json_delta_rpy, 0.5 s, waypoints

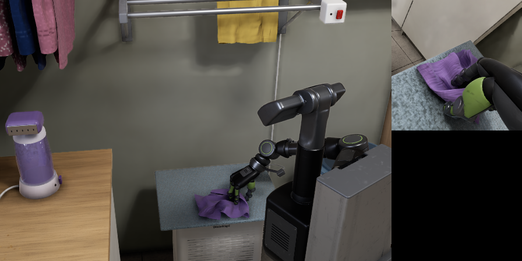R 460 -165 45, 2 5 -100, 27 96 5, 34, tips 16 24 114, 26 72 114, 6 75 115, -12 47 63, -26 44 58. Camera -578 814 1149, 70 -52 -50, -60 -80 -1

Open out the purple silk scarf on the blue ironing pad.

{"arm": {"position": {"x": 0.1, "y": 0.0, "z": -0.1}, "grip": 0.17, "thumb": {"thumb_x": 0.1, "thumb_y": 10.2, "thumb_z": 0.0}, "index": {"index_x": 0.0, "index_y": -9.9, "index_z": -0.4}, "middle": {"middle_x": 0.0, "middle_y": -11.3, "middle_z": 0.1}, "ring": {"ring_x": 0.0, "ring_y": 0.1, "ring_z": -0.5}, "little": {"little_x": 0.0, "little_y": 0.0, "little_z": 0.1}}}
